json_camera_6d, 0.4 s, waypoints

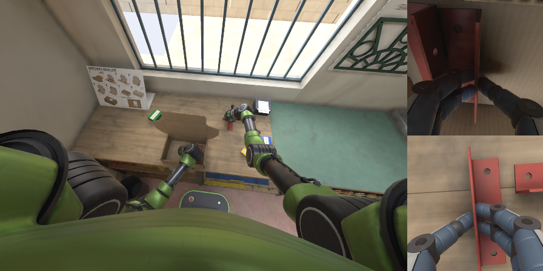R 192 -118 1044, 4 16 99, 100 8 -5, 0, tips 0 -7 144, 12 7 146, -12 7 147. L -95 115 918, 9 17 98, -98 -14 12, 0, tips 0 9 145, 12 -5 146, -12 -4 146. Base. Camera 900, 0 -47 -88
{"right": {"position": [0.192, -0.118, 1.044], "rotation": [0.086, -0.985, 0.153, 0.996, 0.079, -0.049], "gripper": 0.000, "thumb": [0.000, -0.007, 0.144], "index": [0.012, 0.007, 0.146], "middle": [-0.012, 0.007, 0.147]}, "left": {"position": [-0.095, 0.115, 0.918], "rotation": [-0.157, 0.975, -0.157, -0.983, -0.139, 0.119], "gripper": 0.000, "thumb": [0.000, 0.009, 0.145], "index": [0.012, -0.005, 0.146], "middle": [-0.012, -0.004, 0.146]}, "base": [0.000, 0.000, 0.000]}

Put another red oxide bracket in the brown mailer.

{"right": {"position": [0.191, -0.139, 1.005], "rotation": [0.085, -0.985, 0.153, 0.996, 0.079, -0.048], "gripper": 0.000, "thumb": [0.000, 0.016, 0.130], "index": [0.012, -0.011, 0.137], "middle": [-0.012, -0.015, 0.135]}, "left": {"position": [-0.095, 0.107, 0.904], "rotation": [-0.158, 0.975, -0.158, -0.983, -0.140, 0.119], "gripper": 0.002, "thumb": [0.000, 0.012, 0.146], "index": [0.012, -0.009, 0.146], "middle": [-0.012, -0.007, 0.146]}, "base": [0.000, 0.000, 0.000]}
